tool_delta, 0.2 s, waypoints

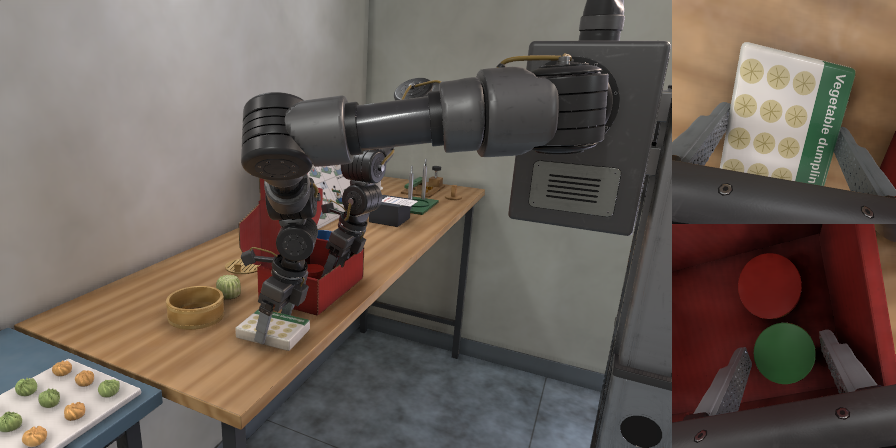R 4 512 1205, -31 94 16, 46 0 89, 66. L -120 527 945, -25 96 11, 39 0 92, 94. Base. Camera 549, 0 31 95, 100 -2 0

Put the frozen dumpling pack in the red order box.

R509500449 L510504464500500500490 B500500500
